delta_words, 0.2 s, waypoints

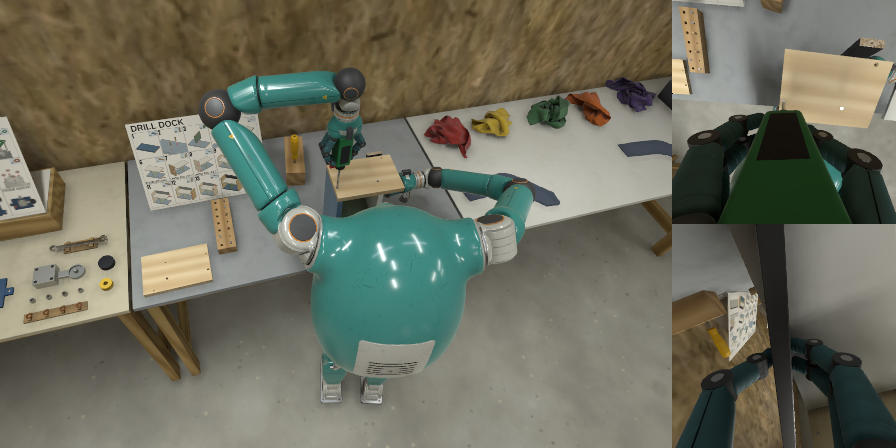R 200 1099 956, -97 -1 -24, 23 -30 -92, 9, tips 0 -14 144, 12 12 146, -12 12 145. L 69 832 823, -1 100 1, 95 0 31, 35, tips 0 26 144, 12 -27 146, -12 -25 146. Base. Camera 1235, 5 81 58, 100 -7 0

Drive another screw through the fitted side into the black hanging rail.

R right 3 down 1 away 4 tipnear 1 close 9t500539472i500465478m500469482 L left 1 up 3 away 1 tipnear 1 cw 2 close 15t500457475i500536484m500535484 B500500500
